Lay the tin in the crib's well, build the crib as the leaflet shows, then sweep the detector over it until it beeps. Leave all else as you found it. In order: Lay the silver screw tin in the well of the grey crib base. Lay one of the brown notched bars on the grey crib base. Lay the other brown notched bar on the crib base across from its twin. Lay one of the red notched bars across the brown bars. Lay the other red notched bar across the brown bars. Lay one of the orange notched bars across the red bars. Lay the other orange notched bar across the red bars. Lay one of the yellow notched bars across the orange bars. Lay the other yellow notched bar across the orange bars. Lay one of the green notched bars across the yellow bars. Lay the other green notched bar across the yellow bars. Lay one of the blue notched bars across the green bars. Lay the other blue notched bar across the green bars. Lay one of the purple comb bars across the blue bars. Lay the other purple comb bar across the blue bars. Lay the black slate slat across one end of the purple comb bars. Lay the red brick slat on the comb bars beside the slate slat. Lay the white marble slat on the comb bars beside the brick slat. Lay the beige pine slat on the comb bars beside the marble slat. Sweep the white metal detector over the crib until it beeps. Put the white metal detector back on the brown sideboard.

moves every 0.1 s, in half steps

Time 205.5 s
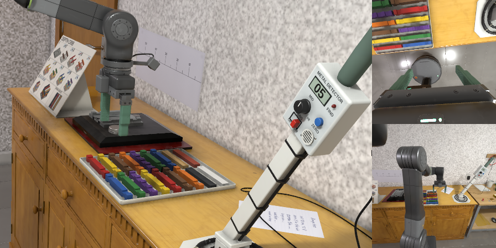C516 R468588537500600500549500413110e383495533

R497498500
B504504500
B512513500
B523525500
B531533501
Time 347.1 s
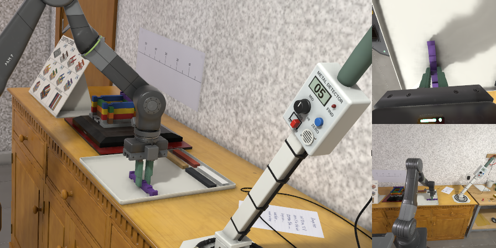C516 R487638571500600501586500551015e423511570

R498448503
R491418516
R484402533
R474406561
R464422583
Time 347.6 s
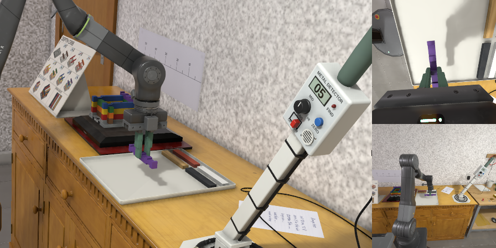C516 R484619577501600501586499551015e409503569

R459436600
R455448604
R453458608
R452466612
R451472614
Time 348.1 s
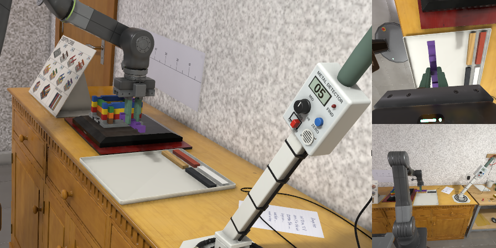C516 R472603608501600500586500551015e397500576

R454476613
R454480613
R452484615
R452488615
R451490614
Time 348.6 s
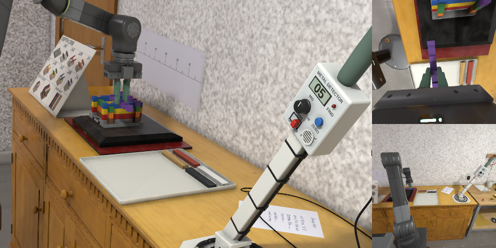C516 R459598639500600500586500551015e393501587

R451494614
R452498615
R452502615
R452506612
R453516608
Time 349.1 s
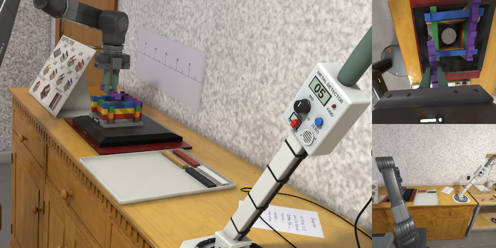C516 R447598668500600500586500551015e391508603

R459524597
R472526567
R486524532
R496514509
hold
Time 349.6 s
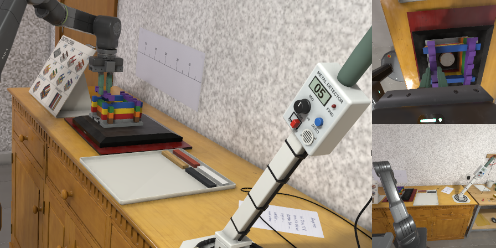C516 R440605687500600500586500551015e390515614

hold
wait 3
R501498496
hold
R499498494
hold
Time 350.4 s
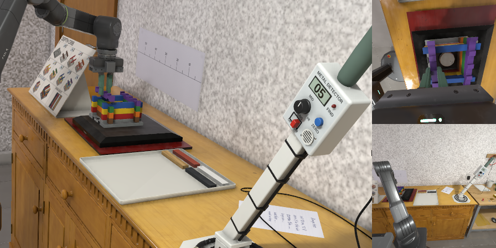C516 R440605687500600500586500551015e390515614

hold
R500504497
R498512499
R498514499
R500512497
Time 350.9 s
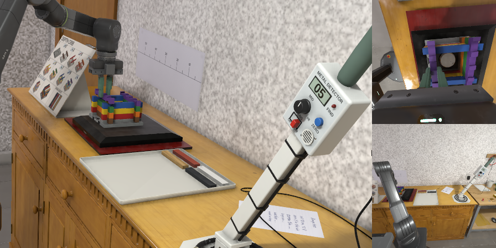C516 R440607687500600500586500551015e390516615

R500510497
R500508497
R500506497
R498504496
hold
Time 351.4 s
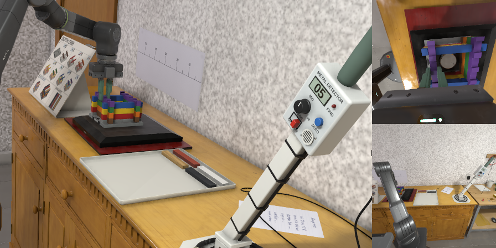C516 R440610687500600500586500551015e391516616

hold
hold
R500498497500500500511
hold
hold
hold
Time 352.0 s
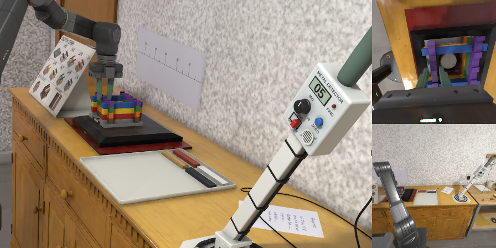C516 R440610687500600500586500551026e391516616

hold
hold
R500472497
R503446492500500500505
R527440468
R556452440
